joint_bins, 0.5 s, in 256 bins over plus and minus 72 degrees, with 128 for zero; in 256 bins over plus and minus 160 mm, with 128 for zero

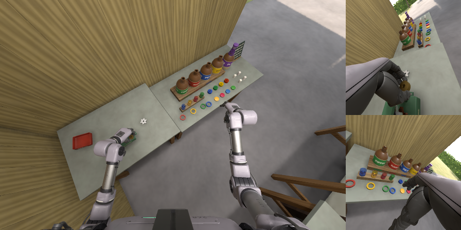R joints 5 15 100 13 -68 3, 514 -351 219, 0 0 -100, 100 0 0, 96, tips 15 -12 123, 26 105 124, 5 106 125, -16 106 122, -40 102 103. L joints -21 13 119 23 -63 -18, 358 283 171, 0 1 -100, -92 38 1, 22, tips 15 -30 124, 22 -67 125, 5 -67 125, -12 -62 122, -32 -64 109. Torso joints 706. Base. Camera 216 0 954, 36 0 -93, 0 -100 0

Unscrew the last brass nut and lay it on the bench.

128 128 128 128 128 128 255 128 128 128 128 128 128 128 128 128 128 128 128 128 128 128 137 123 89 150 143 77 19 128 128 128 128 128 128 128 128 128 128 128 128 128 128 128 128 128 128 128
